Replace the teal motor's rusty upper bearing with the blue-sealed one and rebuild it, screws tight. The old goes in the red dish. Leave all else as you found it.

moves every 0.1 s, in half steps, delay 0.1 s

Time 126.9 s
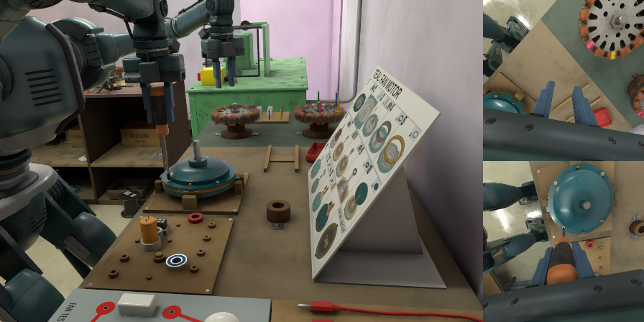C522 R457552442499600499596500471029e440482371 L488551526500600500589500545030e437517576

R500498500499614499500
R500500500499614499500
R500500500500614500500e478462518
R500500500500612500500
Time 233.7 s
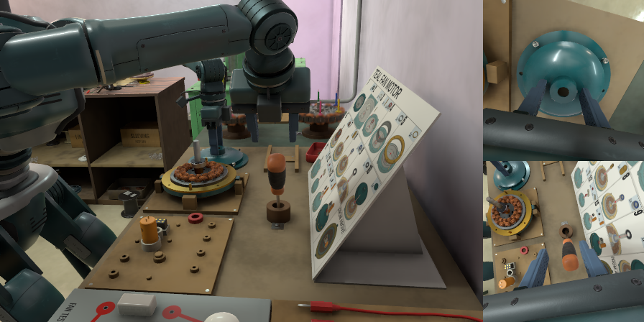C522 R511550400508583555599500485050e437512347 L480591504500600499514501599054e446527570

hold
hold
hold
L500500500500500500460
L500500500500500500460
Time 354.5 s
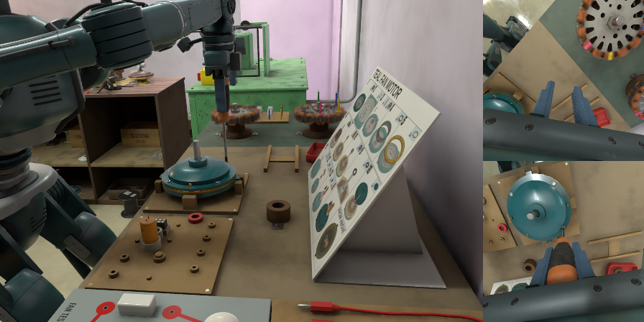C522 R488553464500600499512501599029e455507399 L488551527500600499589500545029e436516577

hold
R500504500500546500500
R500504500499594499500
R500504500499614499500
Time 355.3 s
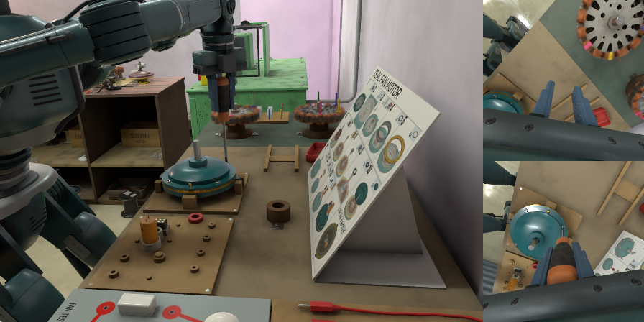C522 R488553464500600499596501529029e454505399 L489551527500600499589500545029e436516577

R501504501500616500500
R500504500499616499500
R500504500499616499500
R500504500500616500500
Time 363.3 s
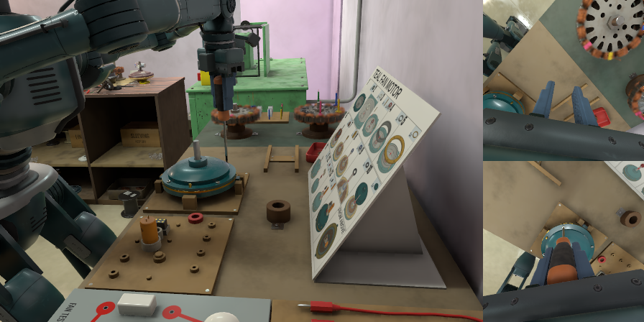C522 R488552464500600499584500446029e454502399 L489551527500600499589500545029e436516577

R500500500500386500500
R500500500500386500500
R500500500500388500500
R499500499501388501500
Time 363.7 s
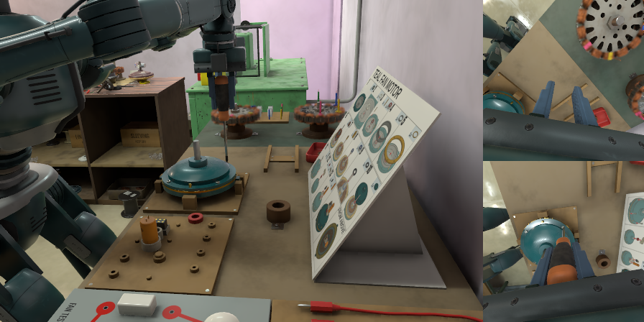C522 R488552464500600499599500516029e454504399 L489551527500600499589500545029e436516577

R499500499501386501500
R500500500500386500500
R500498500500386500500
R500500500500386500500
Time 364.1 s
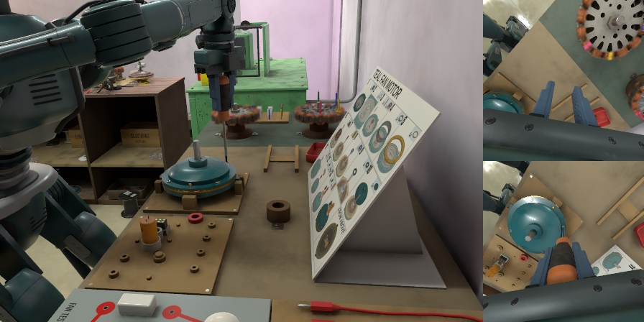C522 R488552464499600499554501584029e455506399 L489551527500600499589500545029e436516577

R500500500500386500500
R500500500500392500500
R500504500500424500500
R500510500500458500500
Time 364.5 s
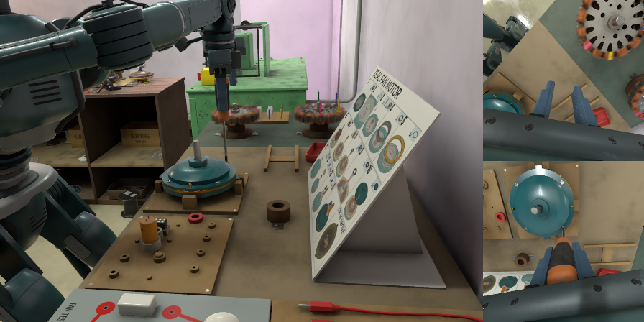C522 R488553464500600499482501598029e455508399 L489551527500600499589500545029e436516577

R500508500500482500500
hold
hold
R500504500500548500500
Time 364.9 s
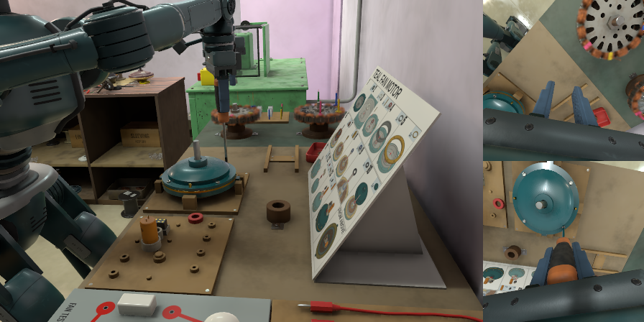C522 R488553464500600499476501597029e455508399 L489551527500600499589500545029e436516577

R500504500500594500500
R500504500500612500500
R500504500499614501500
R500504500499616501500
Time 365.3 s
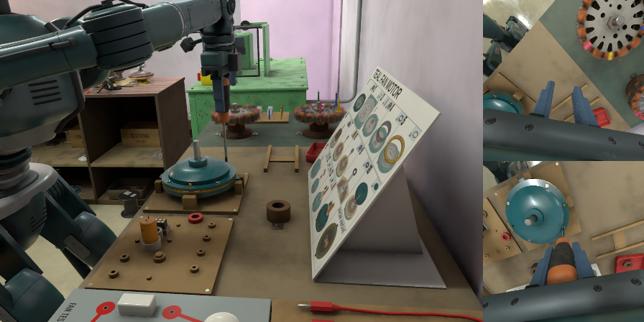C522 R488553464500600499548501588029e455507399 L488551527500600499589500545029e436516577

R500504500500618500500
R500504500500616500500
R500504500500616500500
R501504501500616500500e497488500
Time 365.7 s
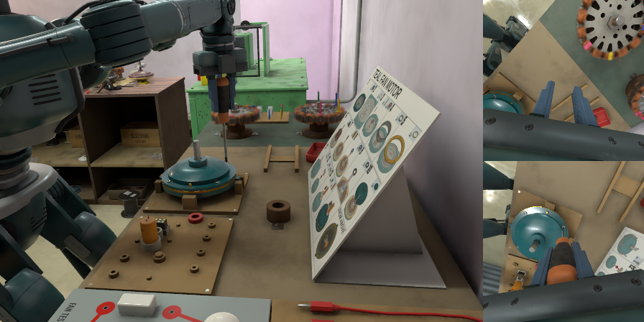C522 R488553464499600499597501523029e455506398 L488551527500600499589500545029e436516577

R501504501500616500500
R501504501500616500500
R499504501499616499500
R499504501499616499500
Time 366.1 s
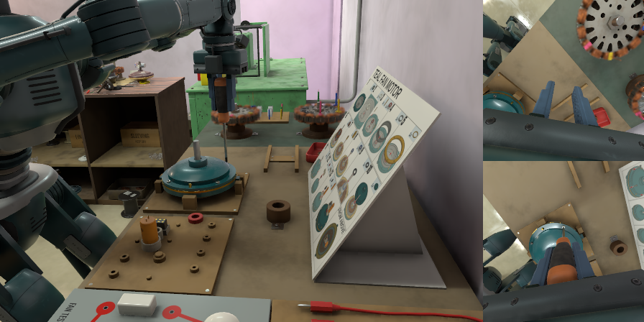C522 R488553464499600499582500443029e454503399 L488551527500600499589500545029e436517577

R501504501500616500500
R501504501500616500500
R501504501500618500500
R500504500499616499500e494480500
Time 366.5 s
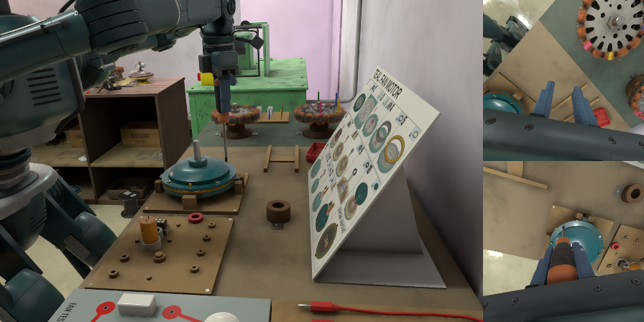C522 R488553464499600499502499400029e453501399 L488551527500600499589500545029e436517577

R500504500499616499500
R501504501499616499500
R501504501500616500500
R501504501500616500500
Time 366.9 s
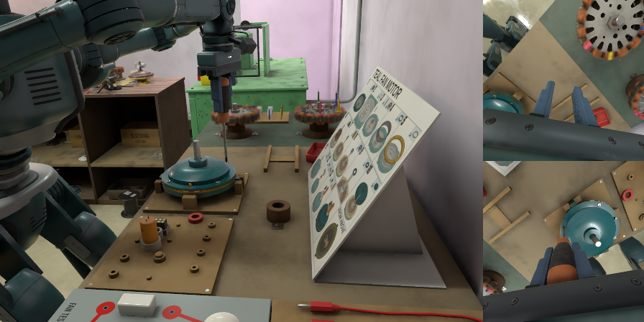C522 R488553464500600499435499424029e452497400 L488551527500600499589500545029e436516577

R500502500499606499500
R500498500
R500494500500502500500
R501492499500446500500
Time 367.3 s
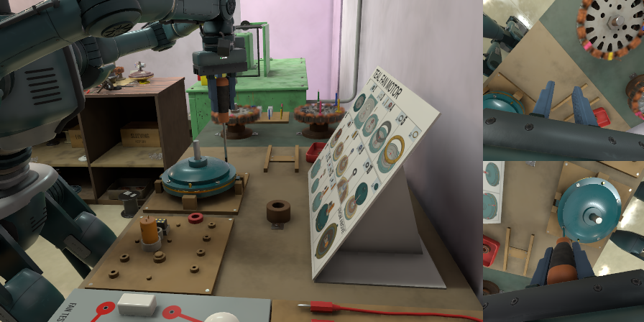C522 R488552464500600499411499454029e451495400 L489551527500600499589500545029e436516577

R500494500501408499500
R500498500501390499500
R500500500500388500500
R500500500500388500500
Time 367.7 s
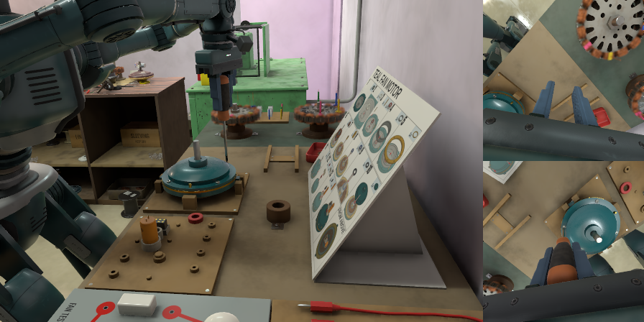C522 R488552464500600499471499404029e452498399 L489551527500600499589500545029e436516577

R500500500501386501500
R500500500500386500500
R500500500500386500500
R499500501500388500500
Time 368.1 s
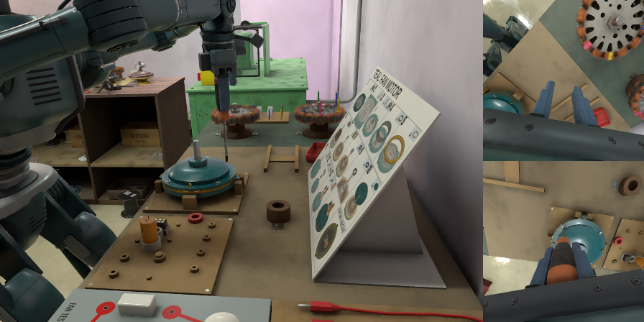C522 R488552464500600499552499414029e453501399 L489551527500600499589500545029e436516577

R500500500500388500500
R500500500500386500500
R500500500501386501500
R500500500501386501500
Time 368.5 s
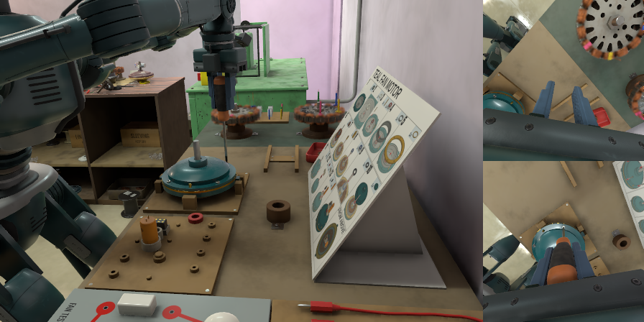C522 R488552464499600499598501481029e454504399 L489551527500600499589500545029e436516577

R500500500500386500500
R500500500500386500500
R500500500500386500500
R500500500500386500500
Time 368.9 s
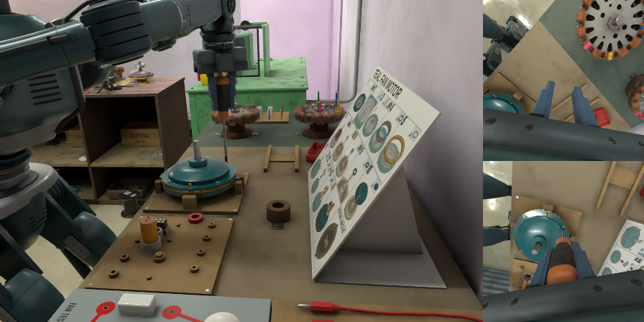C522 R488552464499600499586501552029e455506399 L489551527500600499589500545029e436516577

R500500500500386500500
R500500500501386501500
R500498500501386501500
R500498500500386500500
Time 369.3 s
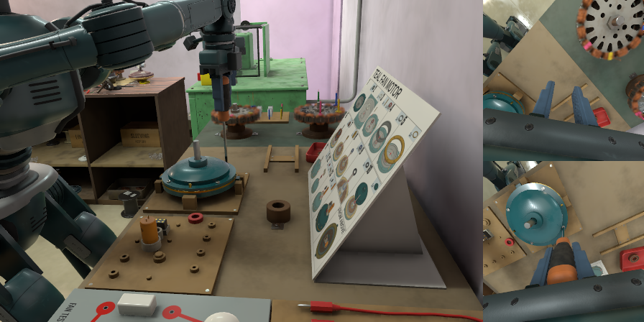C522 R488552464499600499509501600029e455508399 L489551527500600499589500545029e436516577

R500500500500392500500
R500506500500424500500
R500510500500458500500
R500508500500482500500
